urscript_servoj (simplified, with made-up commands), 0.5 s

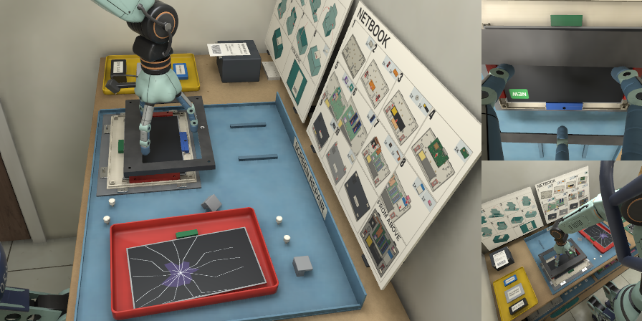R joints -25 12 111 -7 46 -25, 388 178 64, 2 0 -100, 58 82 1, 132, tips 0 -75 148, 65 42 147, -60 36 149. Torso joints 149. Base. Camera 297 -645 662, 25 73 -64, 96 -28 6
servoj([-0.4307, 0.2178, 1.9298, -0.1299, 0.8028, -0.4424])
rq_move(18)
set_thumb([0.000, -0.075, 0.148])
set_index([0.065, 0.042, 0.147])
set_middle([-0.060, 0.036, 0.149])
set_torso([0.149])
set_base([0.000, 0.000, 0.0000])

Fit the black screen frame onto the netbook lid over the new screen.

servoj([-0.4800, 0.1898, 2.0409, -0.1470, 0.7320, -0.3739])
rq_move(0)
set_thumb([0.000, -0.083, 0.145])
set_index([0.088, 0.035, 0.139])
set_middle([-0.103, 0.057, 0.121])
set_base([0.000, 0.000, 0.0002])
